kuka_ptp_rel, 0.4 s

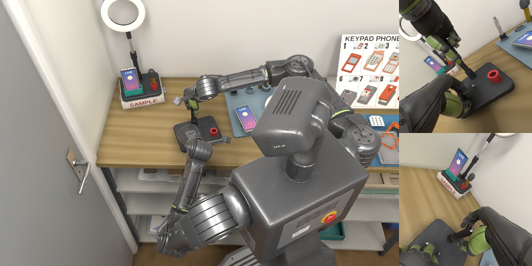R joints 91 10 -96 83 55 -75 80, 564 33 108, 0 0 -100, 100 -1 0, 27, tips 15 26 124, 24 67 125, 6 68 125, -10 40 59, -21 39 54. L joints 19 18 -37 120 -4 -78 35, 481 80 32, 29 -4 -96, -95 13 -30, 2, tips 15 -40 123, 24 -56 125, 6 -56 125, -10 -40 66, -22 -39 60. Torso joints 453. Base. Camera -313 385 1148, 57 -24 -78, -45 -89 -5

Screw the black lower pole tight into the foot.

R: PTP_REL {A1 -1.21, A2 7.22, A3 1.45, A4 -2.70, A5 20.27, A6 21.44, A7 -51.23}
R: GRIP(26.3)
R: SET_thumb({thumb_x 0.4, thumb_y 1.0, thumb_z 0.0})
R: SET_ring({ring_x 0.1, ring_y -0.1, ring_z 1.3})
R: SET_little({little_x -0.4, little_y -0.3, little_z 2.3})
L: PTP_REL {A1 -0.07, A2 0.01, A3 -0.03, A4 -0.10, A5 -0.06, A6 0.15, A7 0.04}
L: GRIP(20.1)
SET_torso({t1 0.8})
